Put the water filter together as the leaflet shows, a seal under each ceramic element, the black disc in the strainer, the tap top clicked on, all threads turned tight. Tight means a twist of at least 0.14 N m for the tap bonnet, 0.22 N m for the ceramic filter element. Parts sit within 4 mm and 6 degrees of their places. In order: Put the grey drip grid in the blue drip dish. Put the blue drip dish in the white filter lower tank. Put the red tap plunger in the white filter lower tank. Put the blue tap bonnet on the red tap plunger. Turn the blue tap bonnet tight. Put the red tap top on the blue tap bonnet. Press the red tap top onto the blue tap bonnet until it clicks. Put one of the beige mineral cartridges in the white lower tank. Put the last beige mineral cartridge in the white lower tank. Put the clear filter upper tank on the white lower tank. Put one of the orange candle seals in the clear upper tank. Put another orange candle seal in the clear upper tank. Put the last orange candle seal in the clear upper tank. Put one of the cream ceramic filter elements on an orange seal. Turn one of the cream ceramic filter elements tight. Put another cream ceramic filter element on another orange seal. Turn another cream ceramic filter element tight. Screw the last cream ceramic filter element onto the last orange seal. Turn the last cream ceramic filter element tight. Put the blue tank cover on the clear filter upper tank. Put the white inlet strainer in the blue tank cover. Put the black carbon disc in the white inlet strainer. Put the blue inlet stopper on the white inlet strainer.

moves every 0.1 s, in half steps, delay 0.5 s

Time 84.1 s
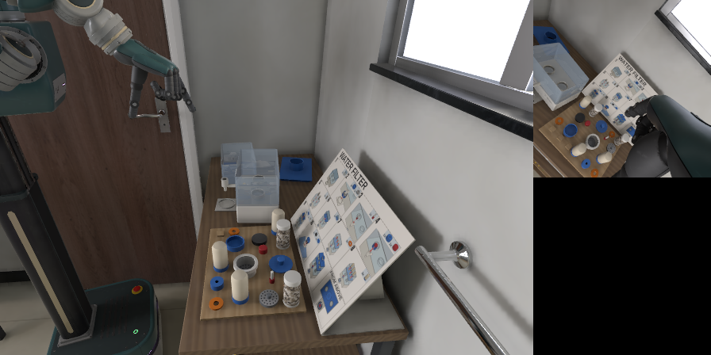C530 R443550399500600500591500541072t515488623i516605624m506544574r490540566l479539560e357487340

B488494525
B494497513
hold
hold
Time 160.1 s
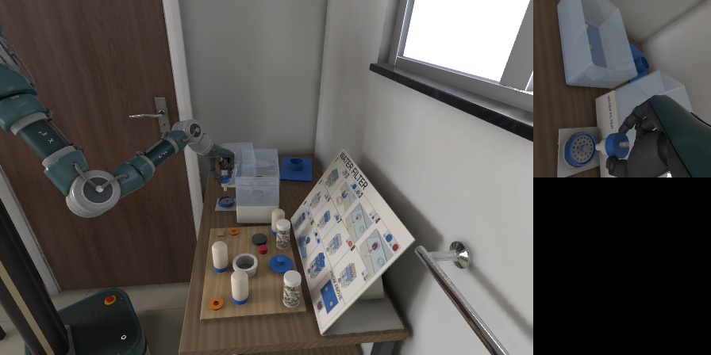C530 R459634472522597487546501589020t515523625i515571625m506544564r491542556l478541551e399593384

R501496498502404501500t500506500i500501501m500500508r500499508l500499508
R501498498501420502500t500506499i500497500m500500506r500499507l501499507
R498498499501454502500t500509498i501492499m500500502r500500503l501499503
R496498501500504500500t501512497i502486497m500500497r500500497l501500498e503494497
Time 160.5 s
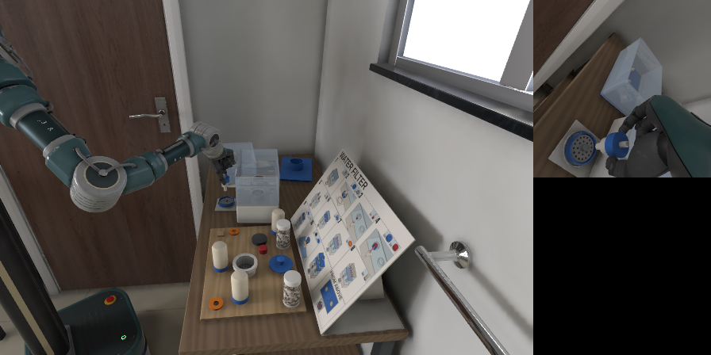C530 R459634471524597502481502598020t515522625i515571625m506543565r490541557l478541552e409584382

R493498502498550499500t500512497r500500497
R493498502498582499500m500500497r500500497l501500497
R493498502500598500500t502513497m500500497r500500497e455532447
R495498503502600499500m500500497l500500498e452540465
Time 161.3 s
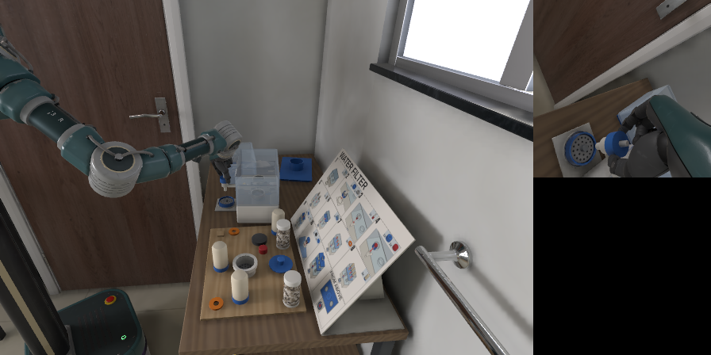C530 R460634471523597506468502595015t514526624i516569625m507543568r490540561l479539555e409583383

R498498506501600498500
R501498504501608498500m500501499r499501499l500501499
R501498504499604498500
R501496504498586499500
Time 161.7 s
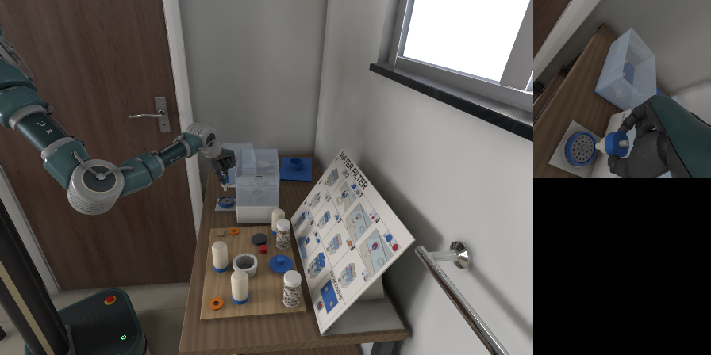C530 R460634471523597490534501594015t515526624i516569625m507543565r491540558l479540553e400592383

R499496502498562499500m500501500r500502499l500501499
R499498502499532498500
hold
R498496501
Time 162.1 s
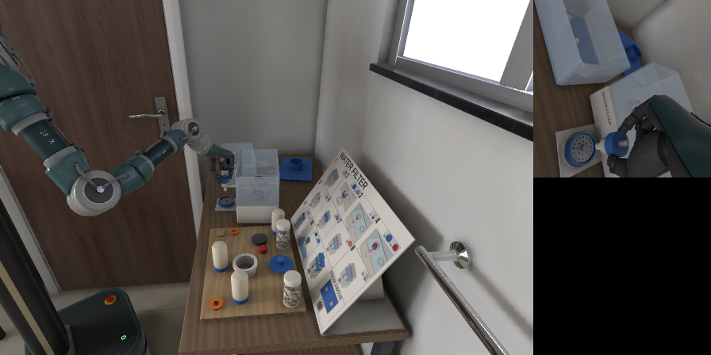C530 R460634472512597478588500547016t515526624i516569625m507544563r490541557l478541552e391602400

hold
R498496501500492500500t502508499i500494499
R496496501500470500500t500501500i500499500
R494498500500442500500t500499500i500501500
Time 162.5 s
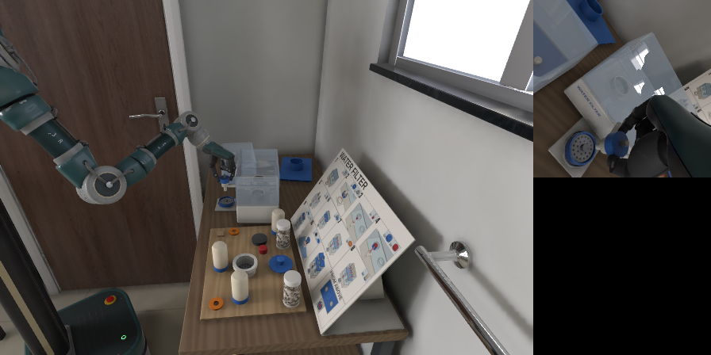C530 R460634472506597475598500521016t515526624i516569625m507545563r490543556l478542551e389604409

R494498500500410500500t500499500i501501500
R494500498499390502500t499498500i500502500
R495498494501386502500i500501500
R495500494502390501500
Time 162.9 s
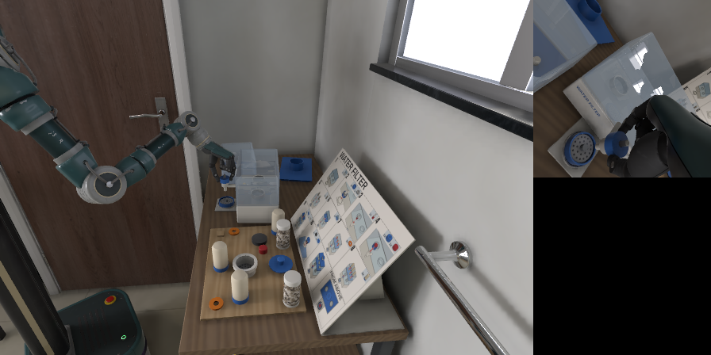C530 R459634472508597476595500530017t515525624i515569625m507545563r490543556l478542551e389604406

R497498495502398501500t500499500m500499502r500499502l500499501
R499498496501402502500m500499505r500498504l500498504
R501498496501404502500t500499500m500499507r500499503l500499503
R501498496501404502500t500499500i500501500m500499507r500499506l501499505
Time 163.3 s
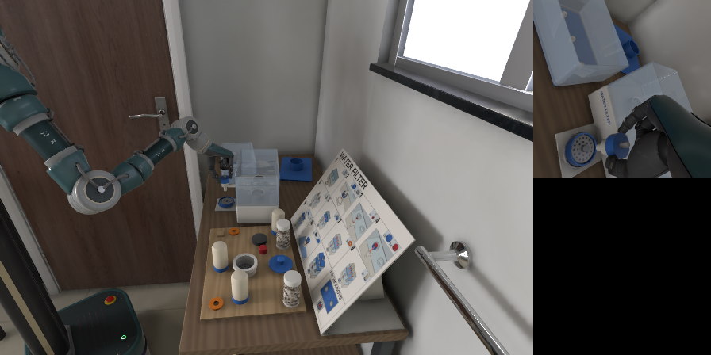C530 R459634472521597485551502586020t515523624i516571625m507545563r490543556l478542551e397596387

R499498496501408502500t500505500i499495500m500500507r500499507l501499506
R499496498501420502500
R498498499501454502500i500495500
R496498501500504500500t500503499i501496499
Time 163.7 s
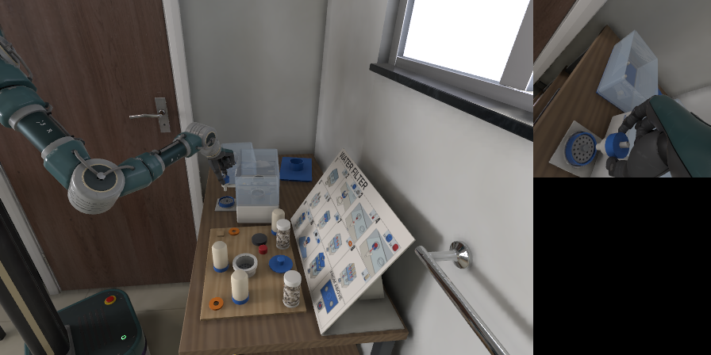C530 R459634472525597500490502599021t515522624i515572625m507544566r490541559l478540553e408584381

R494498500500542500500t500508498i502492498m500500497r500500498l500500498
R494498500500556500500t501513497i502488497r500500497l501500497
R496500501500558500500m500500497
R495498503500558500500t504514497i501487497m500500497r500500497l501501497
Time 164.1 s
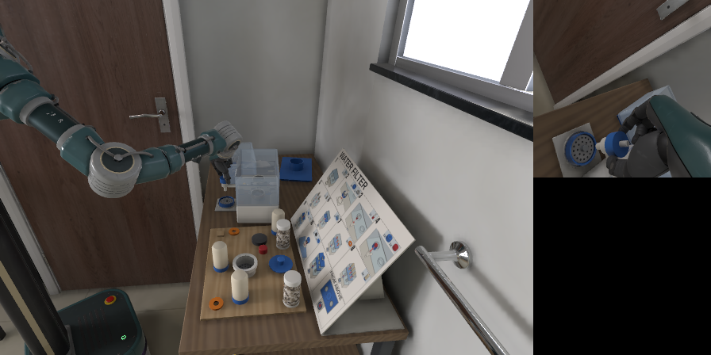C530 R460634471519597515435501576017t515525625i514570626m507543574r490540566l479539559e414580390

R495498503500558500500t504513497m500500497r500500497
R495498503500560500500m500500497l500500498
R495498503501560498500m500500497r500500497l500500498
R495498503501558498500
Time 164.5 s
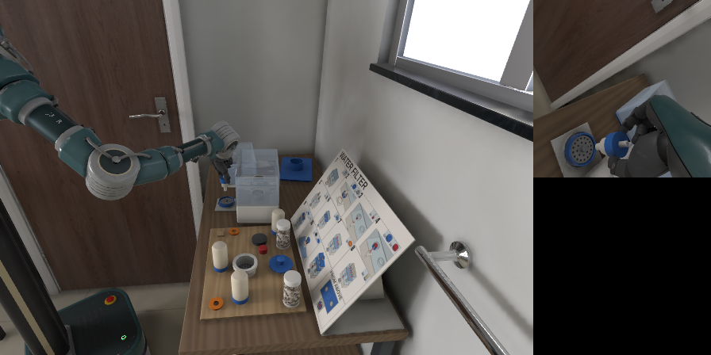C530 R460634471522597509458501591016t513525624i515569625m507544572r490540564l479539557e410582383

R495498503501558498500m500500497r500501497l500501498
R497498503500558500500
R497498503500558500500m500500497r500501498l500501498
R497498503501560498500
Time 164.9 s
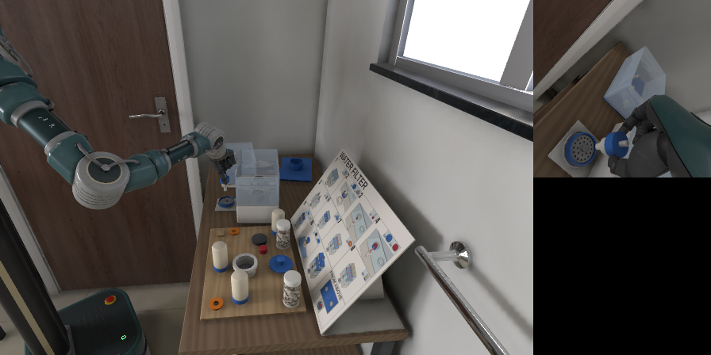C530 R460634471524597498504501600016t514526624i515569625m507544568r490540560l479540554e406585379

R497498503501560498500
R497498503500558500500m500501499r499501499l500501499
R497498503498558499500
R497498503498558499500
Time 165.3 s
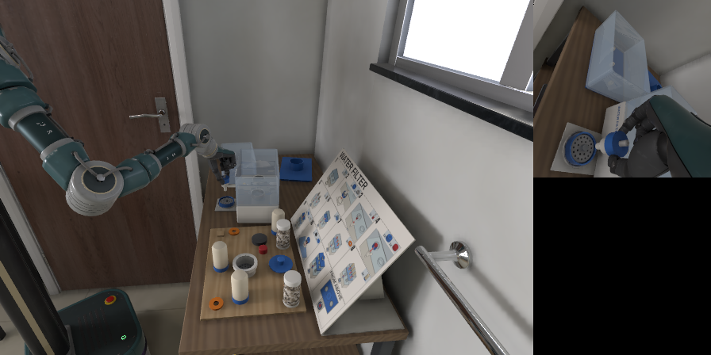C530 R460634471522597488544501590015t514526624i515569625m507544565r490541557l479541552e401591383

R497498503499560498500
R499498504501560498500
R497498503500538500500t502507499i501493499
R498496501500494500500t500501500i500499500e509494492
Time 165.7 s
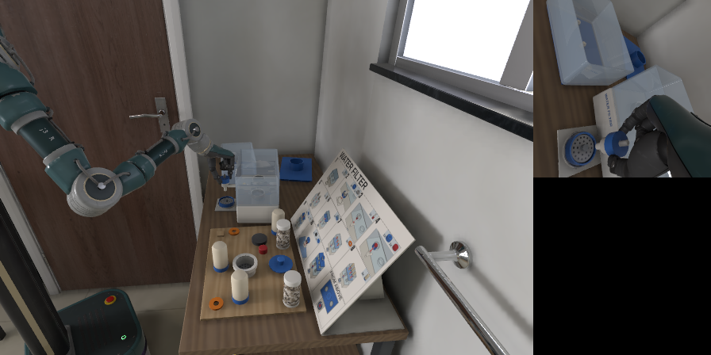C530 R460634471516597482573500568016t514526624i515569625m507544563r490542556l478542551e396598392

R496498501498448499500t500499500i500501500e519482443
R494498498500412500500t500499500i500501500
R494498498500392500500t500498500i500502500
R495498496502390501500t500497500i500502500
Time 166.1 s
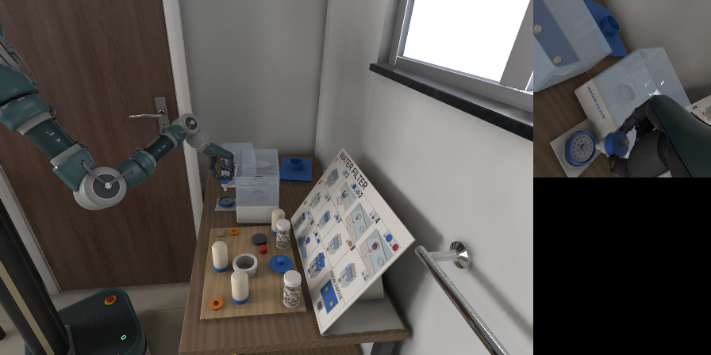C530 R459634472508597477594500533016t514526624i514569625m507545563r490542556l478542551e392602403

R497498497502396501500
R499498498502402501500m500500501r500500501l500499501
R501498498502408501500m500499505r500500503l500498503
R501496496501410502500i501500500m500498507r500499504l500499503
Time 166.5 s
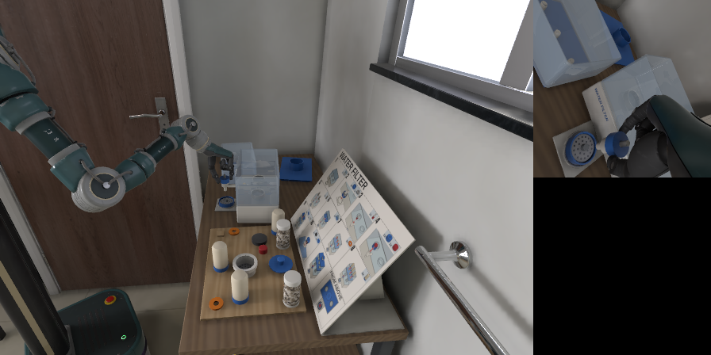C530 R459634472519597483564501577019t514524624i514571626m507545563r490542556l478542551e398595388

R501496496501412502500m500498507r500498507l501498505
R501496498502414501500t501504500i501494500m499500507r500499507l501498507
R498498499501424502500t501505500i500493500
R498498499501448502500t501505500
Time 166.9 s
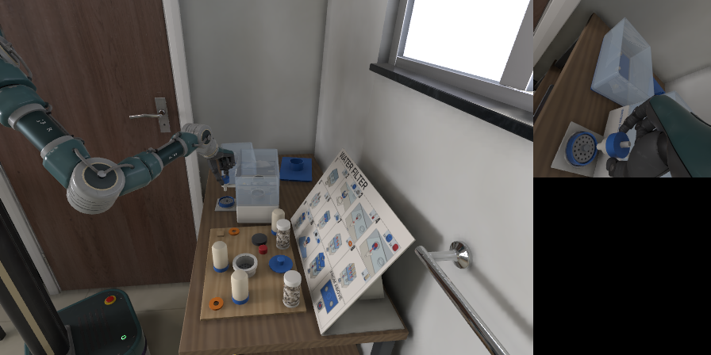C530 R459634472525597499497502600022t514522624i514573626m507544564r490542557l478541552e408583379

R498498501500496500500i500496499
R496498501498538499500t499507498i501491497m500500498r500500498l501501498
R496498501500556500500t500513497i502487496m500500497r500500497
R496498501500558500500l501500497
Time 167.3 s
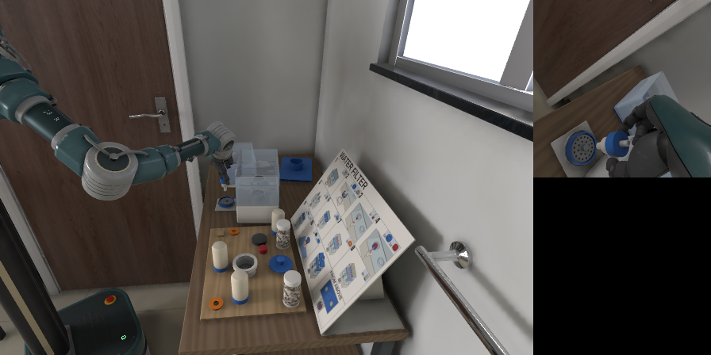C530 R460634471521597512445502584019t515523624i515571626m506543572r490540565l479539558e414579387

R498496501501560498500t503514497i502487497m500500497r500500497l501500497
R497498503501560498500t503513497m500500497r500500497
R497496503501560498500m500500497l500500498
R497496503500560500500m500500497r500500497l500500498
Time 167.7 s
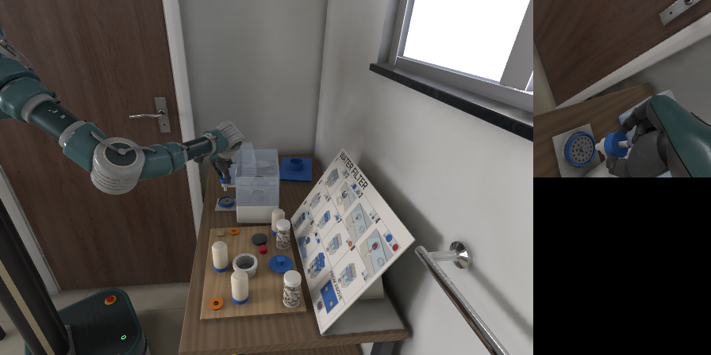C530 R460634472521597510453501588016t514525624i515568625m506543572r490541564l479539558e413579384

R497498503500560500500
R495498503501560498500m500500497r500501497l500501498
R497496503501560498500
R497496503501560498500
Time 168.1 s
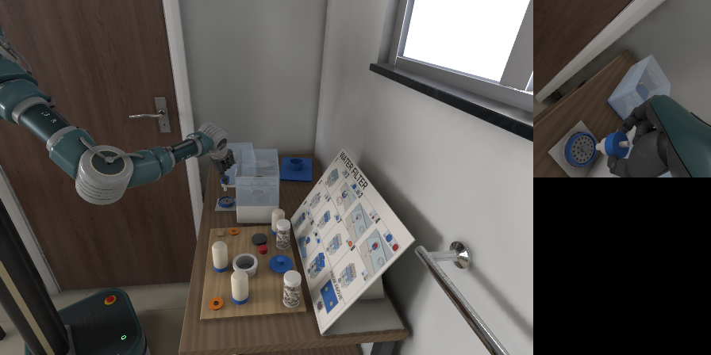C530 R460634472524597500494501600015t514525624i516568625m506543568r490540561l479539555e410581378

R497498503499560498500m500501498r500501498l500501498
R498496501498546499500t502508498i501491498m500501499r500501499l500501499
R498496501500508500500t500502500i500498500m500500501r500500501l500500501
R496498499500466500500t500499500i500501500m500499501r500499501l500499501
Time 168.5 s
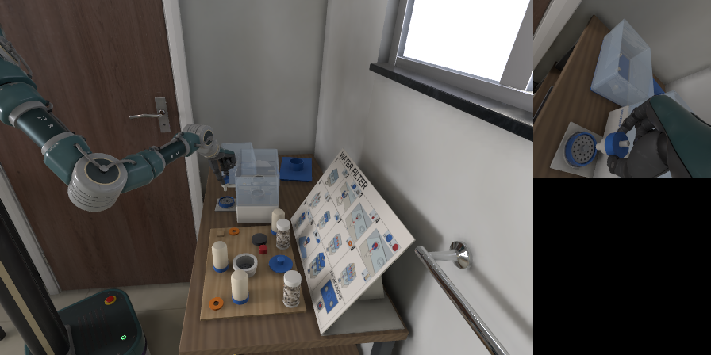C530 R460634472523597491536501593015t514526624i516569626m506543565r490541558l479540553e405586380

R494498498498432499500t500499500i500502500
R497498497498414499500t500498500
R499498498500410500500t500497500i501502500
R501498496502412501500
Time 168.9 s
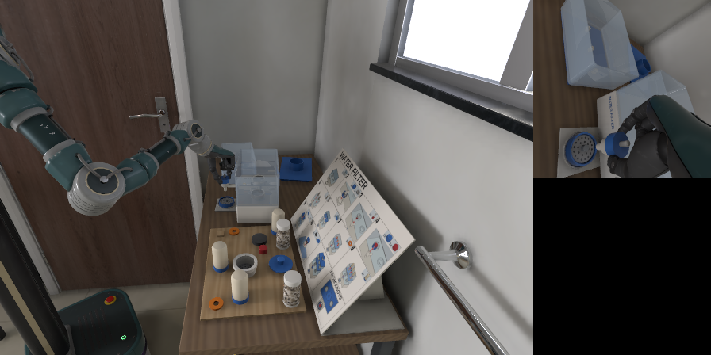C530 R460634472519597485560501580017t514525624i516569626m506544564r490542557l478541552e401592384

R501498496501412502500i500501500m500500501r500500501l501500501
R501496498501410502500m500500505r500499503
R498496499502414501500t500506500i499494500m500500510r500499508l501499507
R498496499502428501500t500505500r500500507
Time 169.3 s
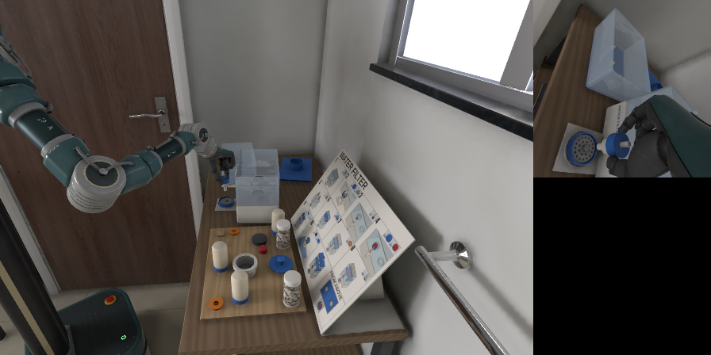C530 R459634471525597494516502599019t515523624i515571626m506543565r490541558l478540552e409581378

R498498499500450500500t500502500i499497500
R498498501500476500500t500504499i500494498m500501500l500500501
Rt500509498i501489497m500500497r500500497l500500498
Rt500514497i502487497
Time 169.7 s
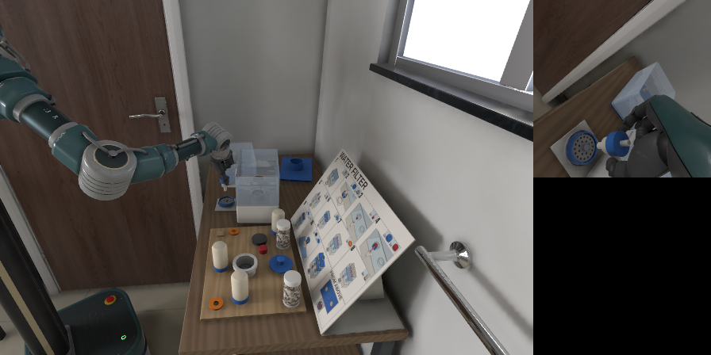C530 R460634471522597510454502589021t515522624i516573626m506543568r490540560l479540554e415577384

Ri502488497m500500497l501500497
Rt500514497i502487497m500500497r500500497l501501497
Rt501516496i502485496m500500497
R496498499500506500500t502525492i504476492m500500497r500500497l500500498
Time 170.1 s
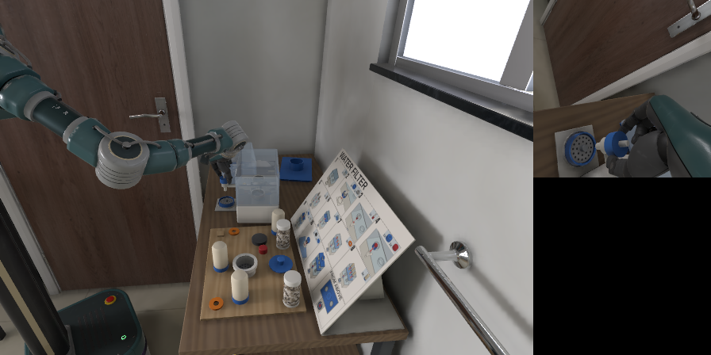C530 R460634471518597516429501571017t515524624i515569625m506543574r490540566l479539559e417576389

R496498499500514500500t502529490i504473490m500500497r500500497l500500498
R496498501500522500500i504472490m500500497l500500498
R496498501500528500500m500500497r500501498l500501498
R496498501500532500500r500501498
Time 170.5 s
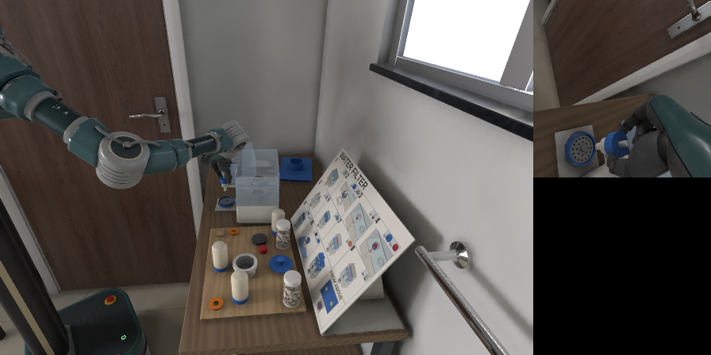C530 R460634471518597516430501571016t515525624i515568625m506543569r490540561l479540555e417576390

R496498501500534500500t504529490m500501498l500501499
R498498501500534500500
R498498501501534498500r499501499l500501499e496496478
R498498501501532498500
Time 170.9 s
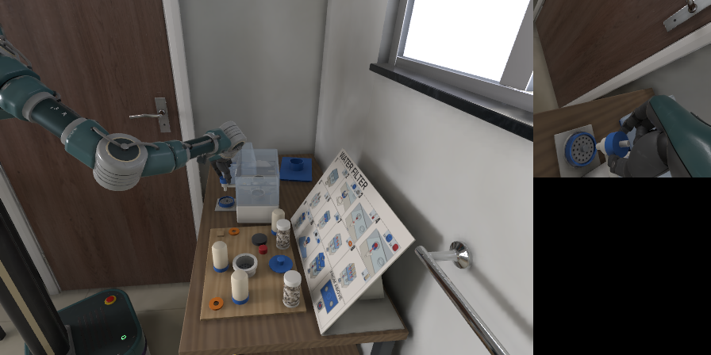C530 R460634471519597514438501579015t514526624i515568625m506543566r490540559l479540553e415577386

R496498501500532500500
R498498501500534500500t505529490m500501499r500502499
R497498503500534500500
R495498503501532498500
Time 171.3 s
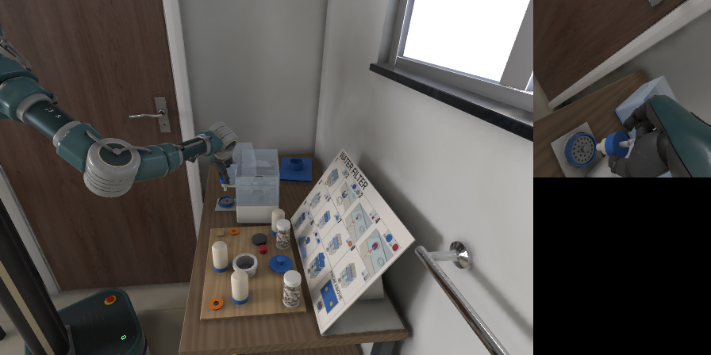C530 R460634471522597509460501591015t513526624i515568625m506544564r491541557l479541552e414577381

R498498501501532498500
R498496501500534500500
R498496501500534500500
R498498501500534500500
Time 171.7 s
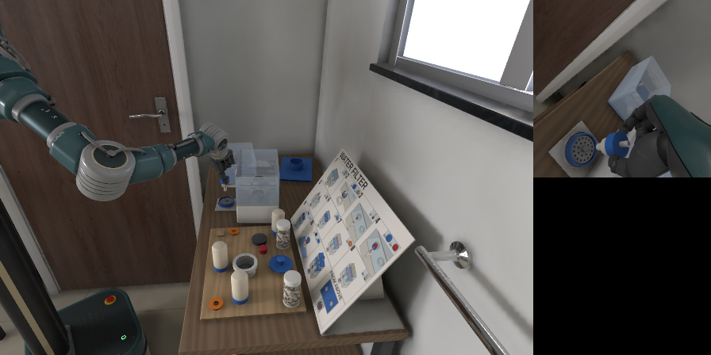C530 R460634471524597503483501599015t513526624i515568625m506545563r490543556l478542551e412577378

R498498501498534499500
R498496501499526498500
R498496499501518498500t509529489
R498496499500514500500
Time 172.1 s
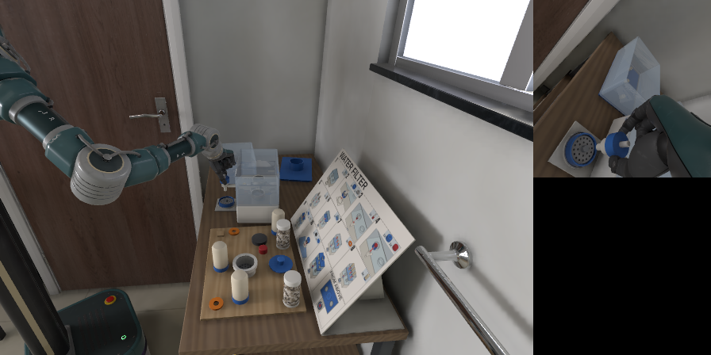C530 R460634472524597497510501600015t512526624i515567625m506545563r490543556l478542551e410579377

R498496499498512499500
R498498499500498500500
hold
R496498499
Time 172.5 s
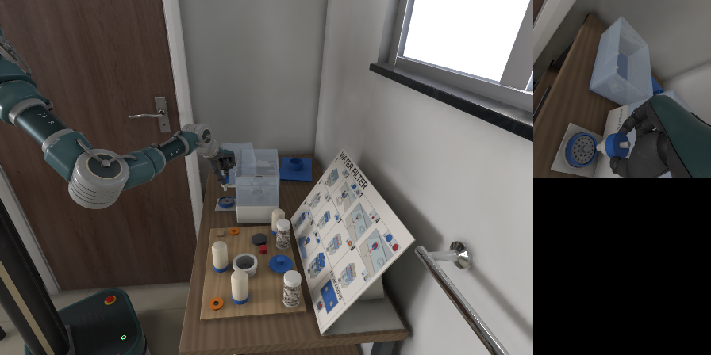C530 R459634472524597493528500596015t510526624i515567625m506545563r490543556l478542551e408582377

hold
Rt510529490
Rt507522494i503480494
R496498499500500500500t502508499i501493499
